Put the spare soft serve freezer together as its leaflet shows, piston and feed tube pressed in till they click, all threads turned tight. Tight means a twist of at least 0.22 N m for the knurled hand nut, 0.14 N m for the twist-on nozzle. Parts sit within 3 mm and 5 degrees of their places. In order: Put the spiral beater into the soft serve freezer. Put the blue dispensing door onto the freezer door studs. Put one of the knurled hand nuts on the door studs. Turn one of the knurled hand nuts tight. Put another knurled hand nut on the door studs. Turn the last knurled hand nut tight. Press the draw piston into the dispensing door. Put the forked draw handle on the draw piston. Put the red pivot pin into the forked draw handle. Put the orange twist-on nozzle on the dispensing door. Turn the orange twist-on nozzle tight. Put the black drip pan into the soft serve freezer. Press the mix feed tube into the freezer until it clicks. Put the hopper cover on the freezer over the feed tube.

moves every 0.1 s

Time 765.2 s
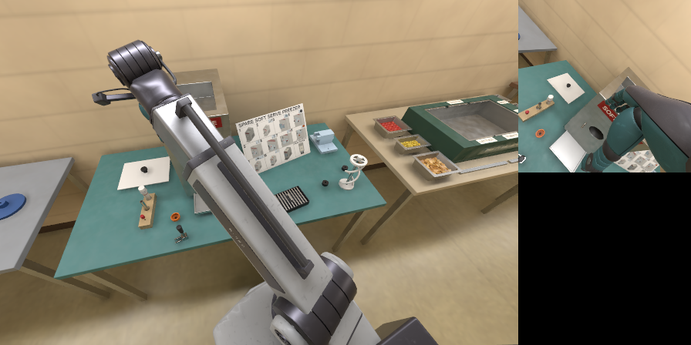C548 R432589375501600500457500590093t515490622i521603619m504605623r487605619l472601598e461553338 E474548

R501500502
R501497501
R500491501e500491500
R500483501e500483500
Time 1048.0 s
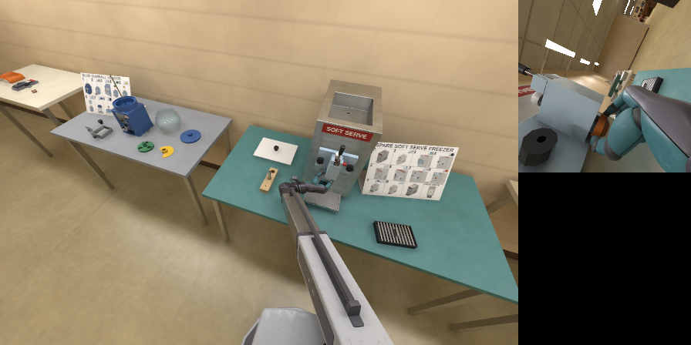C549 R588691412571468563567502426018t515519622i515571623m507533574r492529566l483531559e536698380 E521548

R501497500
R501498500
R501498500
Rt502510499i502490499m500500499l501500501
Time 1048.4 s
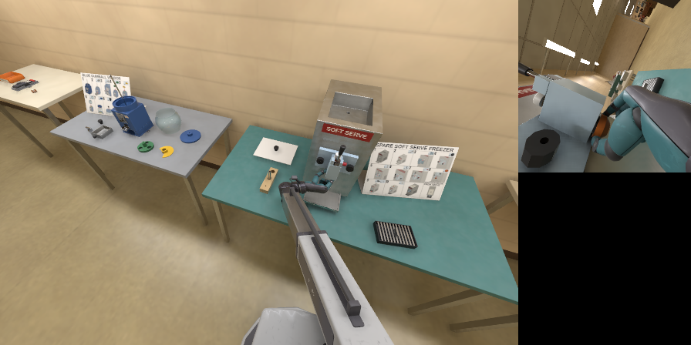C549 R588690412571468563567502426018t514519622i515571623m507533574r492529566l483531559e536697380 E521548

R502499500501496500500t503511498i502488498m500500498r500500497l501500500
R502499499501491500500t503513498i502487498m500499497l501500499
R503499498500485500500t503514497i502485497
R504499498500480500500t503516496i502484497
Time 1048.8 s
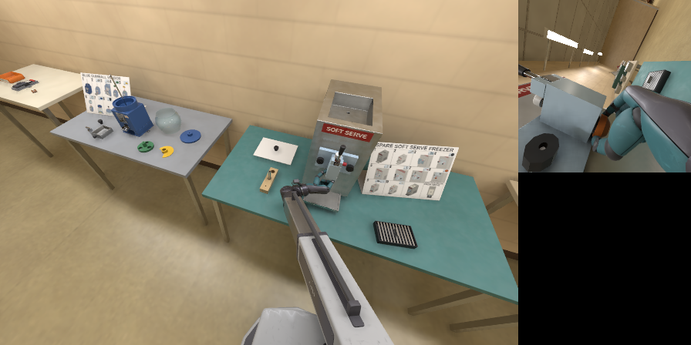C549 R588690412560467573578502437017t514520622i515570623m507532571r492529565l483530558e538697374 E521548

R505499498500477500500i502483497m500500499l500501500
R505500498500475500500r499500498
R506500498500474500500t504516496
R507500498500473500500l501500500
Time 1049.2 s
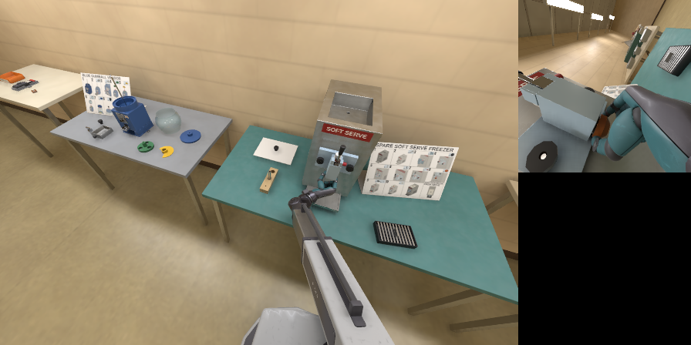C549 R588690412534467588593502464017t514520622i515570623m507532570r492529564l482531557e546696358 E521548

R507500499500473500500
R506500500499474500500
R506499501499475500500
R506499501500477500500
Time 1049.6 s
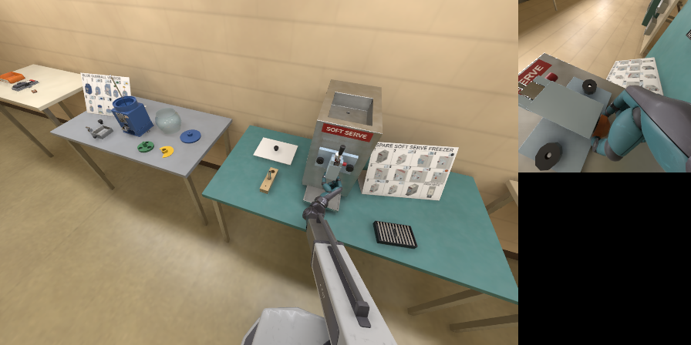C549 R589690412495467594600502506017t514519622i515569623m507532570r492529564l482531557e559695345 E521548

R505499501500482500500
R504499502500488500500t503513498i502488498r500500499
R503499501500494500500t501504500i501496500l501500500
Rt500500499i500501500r499500500l499500500
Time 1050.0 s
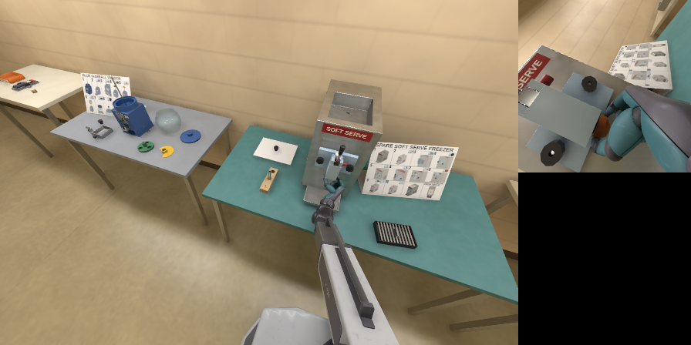C549 R589690412481467593598502521018t514518622i515570623m507532570r492529564l482531556e567695341 E521548

Rt500500499r499500500l500500501
R502499501t501500500i500501500r500500501l501500500
Rt501500500i500501500r501500500l501500500
Rt501498500i500503500
Rt502494500i500508500m500500504r500500503l500500504
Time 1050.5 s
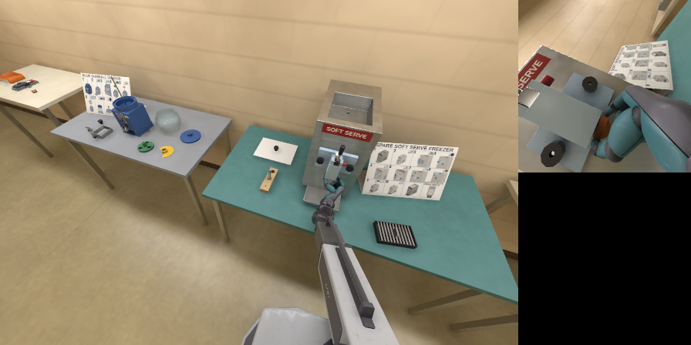C549 R590690412481467593598502520022t513515621i515571623m507532570r492529564l482531557e568695342 E521548

Rt502492500i500511499m500501507r499501507l500501505
R501500501t501496500i500513499m499500508r499501505l500501509
Rt500500501i500513499m499502509r500500503l500500505
Rt500503501i500513500m499502506r500501503l501500506
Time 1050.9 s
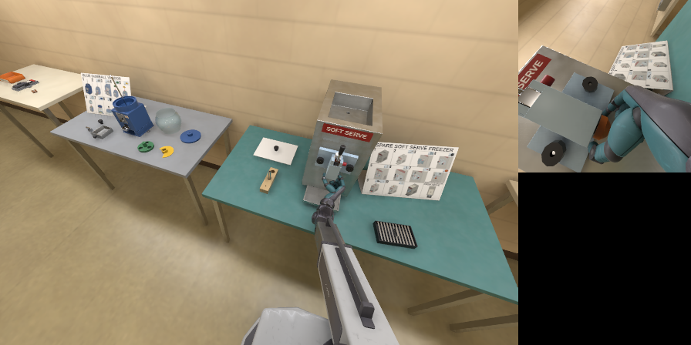C549 R589690412481467593598502520029t515510622i516576622m506533581r492530571l482531564e568695341 E521548

Rt500504500i499514499m500503506r500501503l501500505
R498502501499505499500i499514499m500501503r500501503l500501506
R495505500498511498500i499515499m500501503r500501503l500501502
R493505500499519498500i499512499m500501502r500501503l500501502
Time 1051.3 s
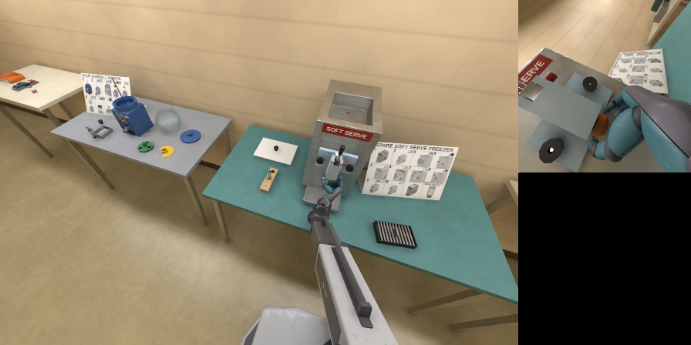C549 R588691412491469595600500510034t515514622i515589622m506535585r492531576l482532569e564695342 E521548

R494504501500525499500i500504500m500501502l500501502
R494502502500530500500i500493501
R494501503500533501500i500491501
R493500504500534501500i500492501
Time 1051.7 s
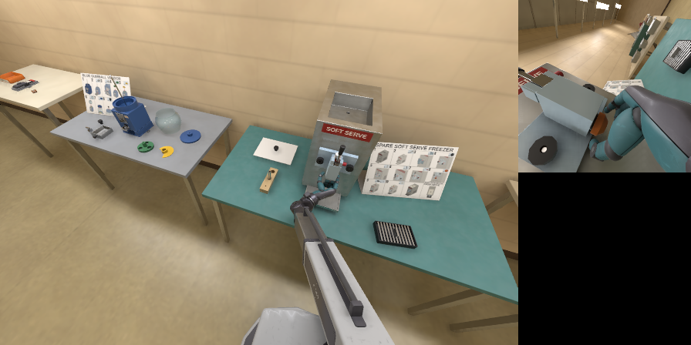C549 R587691412531468590594500467032t515514622i515584623m506536587r492532578l481532571e548697354 E521548

R494500505500533501500
R496499505500532501500
R497498505500530501500
R498498505500523500500
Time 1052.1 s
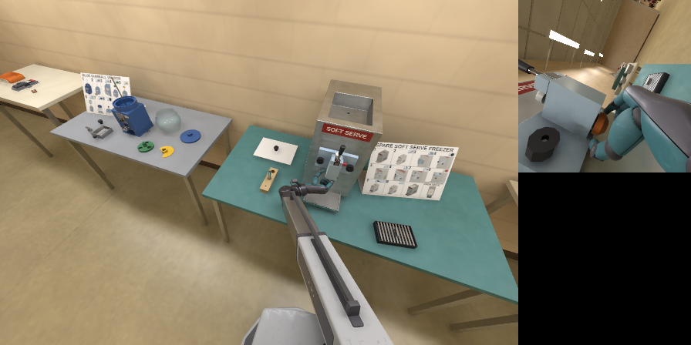C549 R586691412563469571574500433030t515514622i515582623m506536587r492532578l481532571e537698375 E521548

R500499504500516500500
R501499502500509500500
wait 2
Rt500498501
hold
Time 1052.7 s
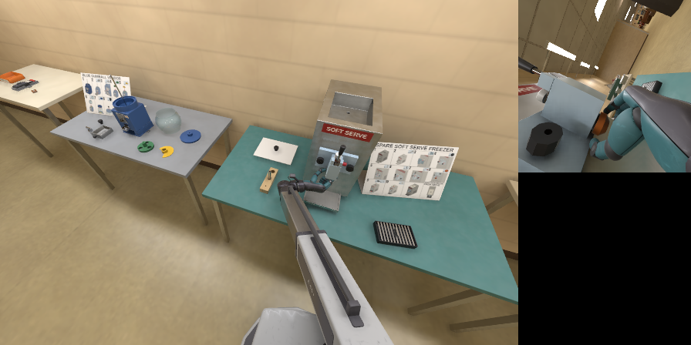C549 R587691413573469561564500423029t515515622i515582623m506536587r492532578l481532571e535698383 E521548

Rt500496500i500501500
R502500501500498500500t500499500i500498500
R502500501500496500500t500503500i500494500
R502500500500495501500t500507500i500491500
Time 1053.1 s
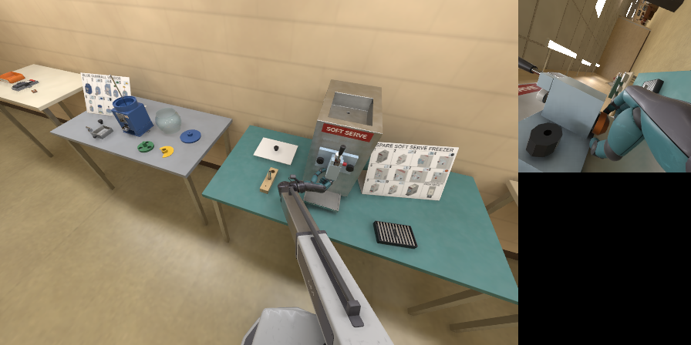C549 R587691413571469563566499425027t515516622i515579623m506536587r492532578l481532571e535698381 E521548

R502500500500495501500t500509500i500491500
R501500499500494500500t500499500i500501500l501500500
R501500499500492500500t501501499i501497500m500499497r500499497l501500498
R502500498500486500500t501506498i501490499m500498496r500499496l502499496
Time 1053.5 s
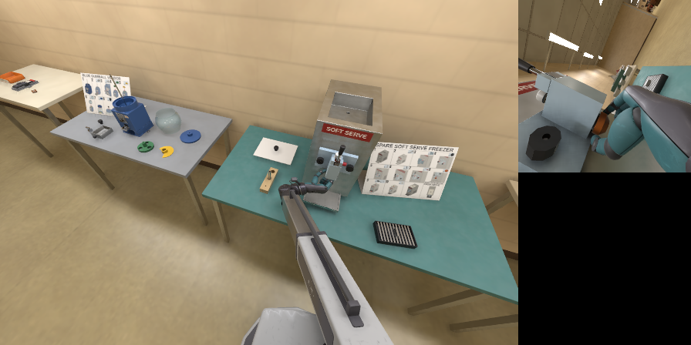C549 R587691413566469569572500431022t515520622i515578623m506536586r492532578l482532570e536698377 E521548

R503501497500480500500t501510498i501487499m500498496r500499496
R504501496500473500500t500510498i501485498m500498496r500499496l502499496
R506501497500469500500t501514497i502481497m500498496r500499496l501499496
R507502497500467500500m500499496r500499496l501499496
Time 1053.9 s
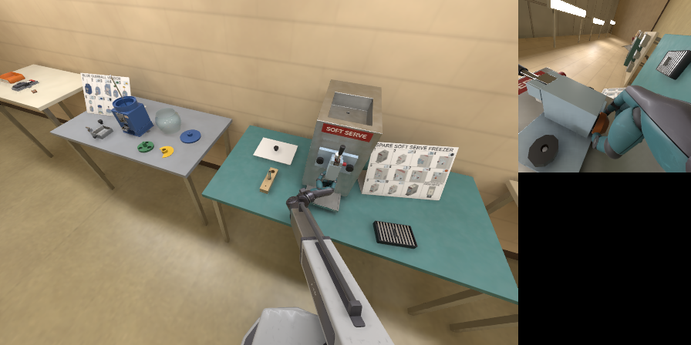C549 R587691412532468589594500466015t516524621i515575623m507533580r492530572l483530564e544697359 E521548

R507502498500467500500m500499496r500499496l501499496
R507501499500467500500m500499496r500499496l501500496
R507500500499469500500t500514496m500499496r500499496
R506500501499476500500m500499496r500499496
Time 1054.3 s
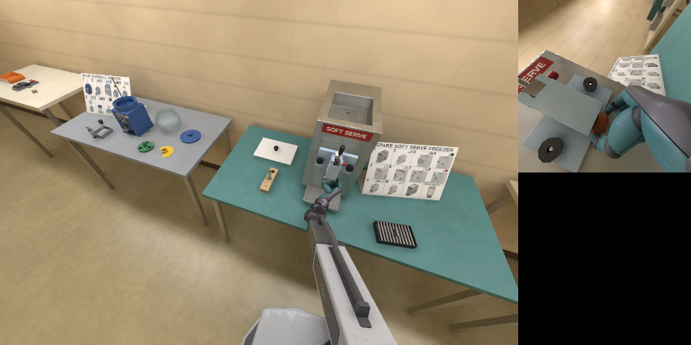C549 R588691412490468594599500511015t516523621i516574623m507532575r492529568l484530559e561696344 E521548

R505499501499483500500t500510498i501488499l500500499
R503499501499489499500t500503500i500497500m500500501r500500501l500500501
Rt501500500i500501500m500501503
R500501501500503500500i500501500
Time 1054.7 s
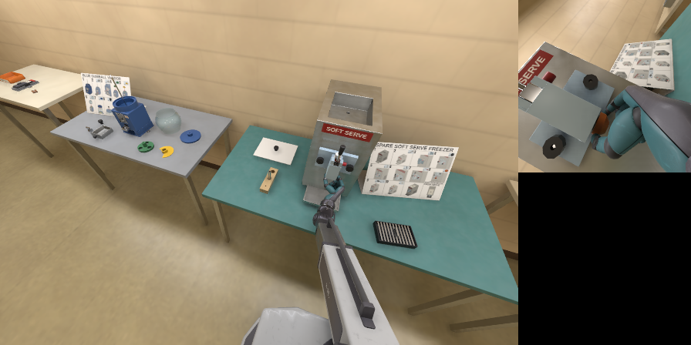C549 R588691412477469592597500524017t516522622i516576623m507532575r492529568l483530559e568695340 E521548

R499502501500511500500t500500499i500501500
R497503500500520500500t500499500i500501500
R495503500500527500500t499497500i500503500
R494502501500532501500t499493500i500505500m500501503r500501503l500500502
